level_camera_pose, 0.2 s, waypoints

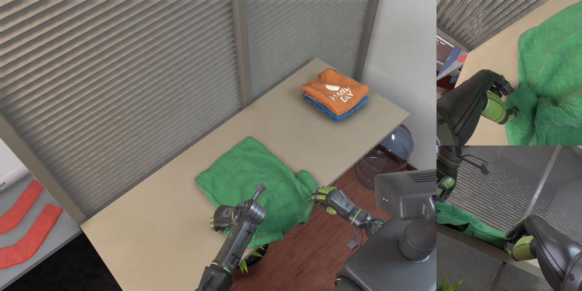R 191 1270 696, -68 55 48, -35 -82 44, 0, tips 16 47 121, 22 57 126, 3 55 124, -13 51 121, -27 52 109. L -107 1263 619, 1 100 0, 88 0 -47, 36, tips 14 -22 124, 21 -73 125, 4 -73 125, -13 -73 122, -28 -75 109. Base. Camera 1290, -9 79 60, 99 12 0
R548818424432555548465418544000t500500500i500500500m500500500r500500500l500500500 L473816405501600500588500453036t500500500i500500500m500500500r500500500l500500500 B500500500

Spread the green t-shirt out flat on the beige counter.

Rt503518491i498483493m501495498r500501500 L473817405500600501588500453036
